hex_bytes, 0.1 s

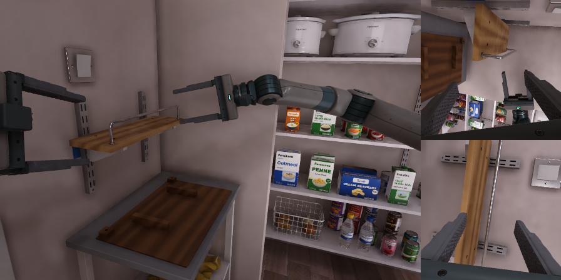R -87 104 732, -97 22 12, -22 -97 8, 80. L -247 113 445, 28 29 91, -12 -93 34, 110. Base. Camera 1238, 1 27 96, 100 -3 0

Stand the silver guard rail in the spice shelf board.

7FA7FE7F77F97F880160680080080080080080023F800800800
